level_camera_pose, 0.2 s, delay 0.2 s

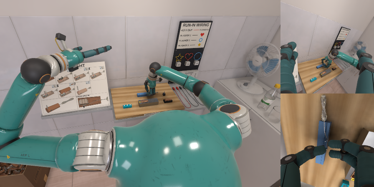R 90 677 897, -10 97 20, 44 22 -87, 4, tips 0 -11 129, 12 10 130, -12 10 130. L -176 245 591, 45 7 89, 86 -29 -41, 126, tips 0 75 145, 12 -74 147, -12 -74 147. Base. Camera 731, 3 61 79, 100 -5 0
R523669474490597520544522413004t500500500i500500500m500500500 L456561398545507589586471459126t500500500i500500500m500500500 B500500500

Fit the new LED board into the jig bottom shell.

R522671475484597517541522412000t500505500i500495500m500495500
